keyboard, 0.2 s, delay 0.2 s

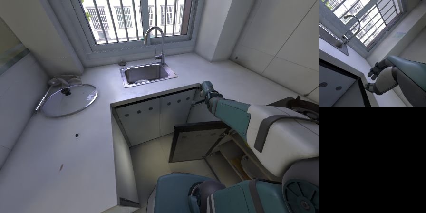R 256 404 514, 10 80 59, 14 -60 79, 18, tips 15 30 125, 24 63 125, 7 63 125. Base. Head 6 46. Camera 1273, 0 72 70, 100 0 0

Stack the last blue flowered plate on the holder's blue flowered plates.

> x1 B 28 1 4.1
